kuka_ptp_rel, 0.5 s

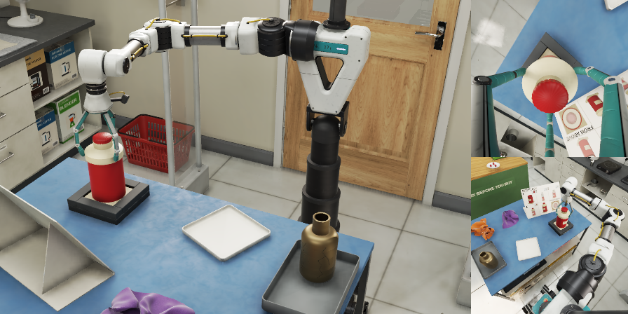R joints 76 81 -71 93 88 -95 8, 477 -610 198, 0 0 -100, 100 7 0, 112, tips 0 -61 199, 55 31 199, -54 32 199. Torso joints 465. Base. Camera 1888 361 1140, -81 -30 -50, -35 94 0

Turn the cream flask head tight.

PTP_REL {A1 1.45, A2 0.13, A3 -1.96, A4 0.28, A5 -0.15, A6 0.45, A7 60.16}
GRIP(96.8)
SET_thumb({thumb_x 0.0, thumb_y 6.7, thumb_z -1.8})
SET_index({index_x -7.9, index_y -3.6, index_z -1.9})
SET_middle({middle_x 6.6, middle_y -2.8, middle_z -2.0})
